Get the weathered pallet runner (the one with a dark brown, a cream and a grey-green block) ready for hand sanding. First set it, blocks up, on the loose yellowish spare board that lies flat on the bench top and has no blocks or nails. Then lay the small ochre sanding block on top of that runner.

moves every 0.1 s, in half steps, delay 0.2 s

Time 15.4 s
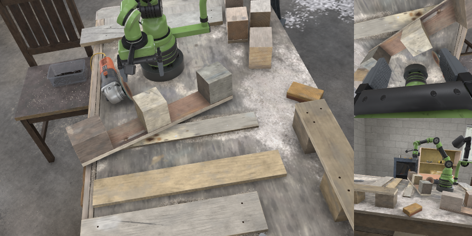C547 R448663447500600500401500489094

hold
R499500502502506501500
R499500504504518501500
R500504507508540498500
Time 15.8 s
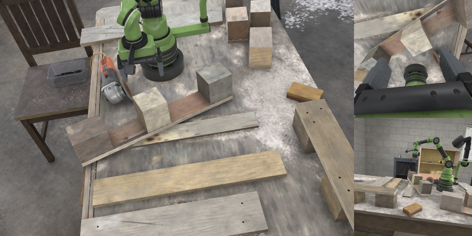C547 R448663447500600500401500490094

R500510512514566497500
R497516515519590496500
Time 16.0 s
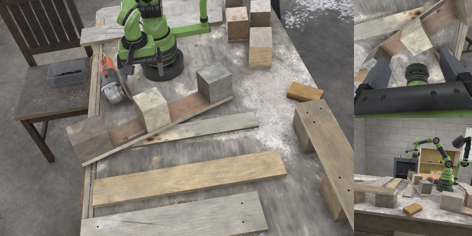C547 R448663448500600503400500502094

R498520518522606493500
R500524519522616488500
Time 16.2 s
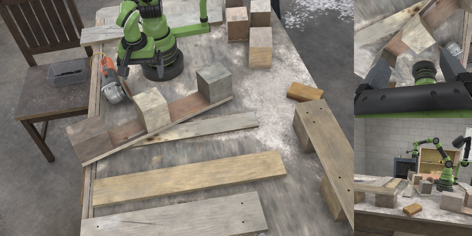C547 R448664448502600507402501520094

R501530520521622483500
R501534517518622480500
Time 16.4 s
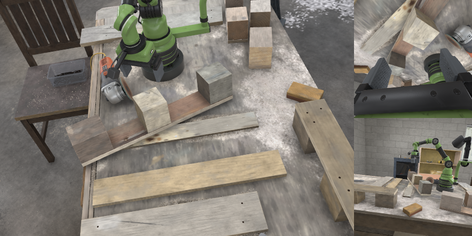C547 R448666450508599511413501550094

R502536516515622477500
R501536513512622474500
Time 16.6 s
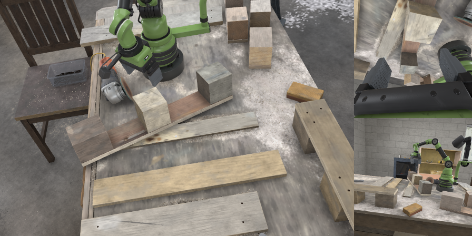C547 R448669452517598512435502576094

R501538513507624474500
R501538510503624473500
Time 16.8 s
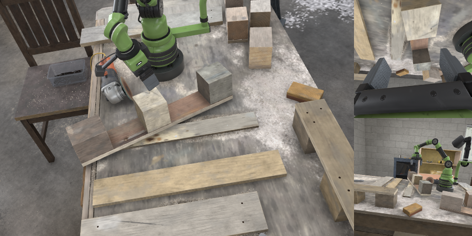C547 R448672453530595506473502596094

R497538508499624473500
R497538505495620475500
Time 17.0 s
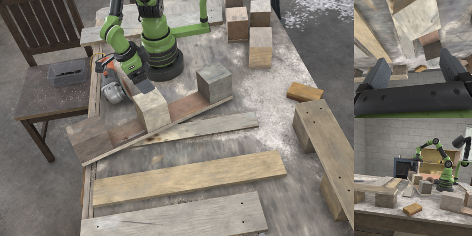C547 R448676454537593495507503600094

R495540504491614477500
R492538505489604481500
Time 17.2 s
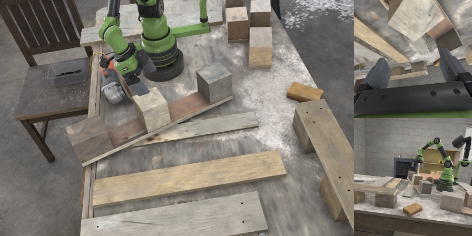C547 R448679454540590480540502592094

R490538505488588485500
R490536505489574491500
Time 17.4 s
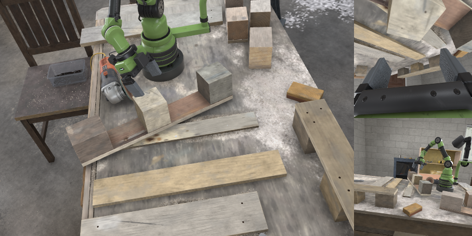C547 R448681454538587469559502581094

R490536505493560493500
R491534506493550496500
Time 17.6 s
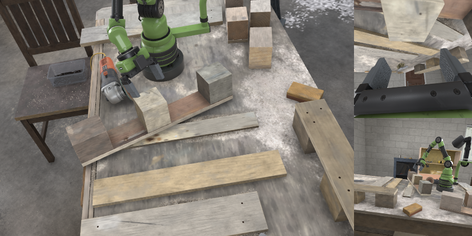C547 R447685454532584456578503562094

R492532505495536497500
R493524503
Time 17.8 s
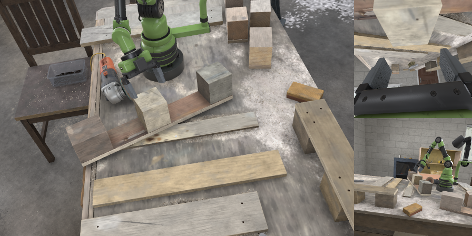C547 R447687455528583452584502554094

R497516501
R498508499
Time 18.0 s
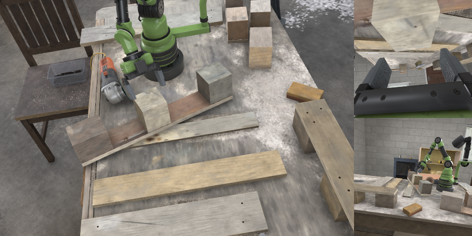C547 R446689455525583449588502547094

hold
hold
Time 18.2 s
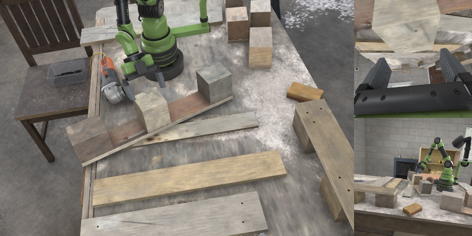C547 R446690455524582449589502546094

hold
R500508500502500501500
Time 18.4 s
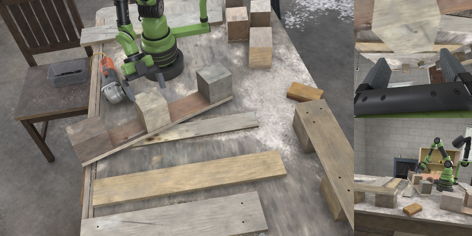C547 R446690455524582449589502546094

R500516500
R500526500
R500532500
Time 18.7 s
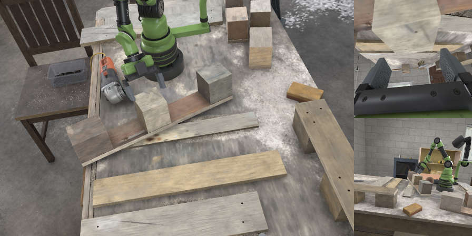C547 R446691455524583449589502546094

R500536500
R500538500
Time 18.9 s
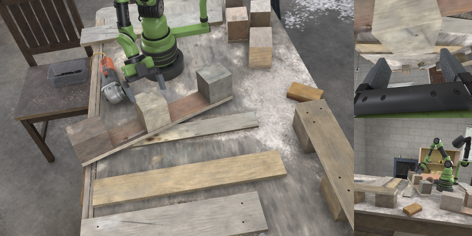C547 R446694455524583449589502546094

R500540500
R500540500
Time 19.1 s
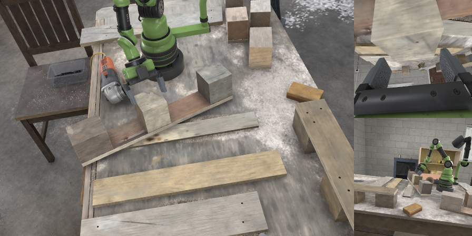C547 R446697455524583449589502546094

R499538502
R500536500500502500500
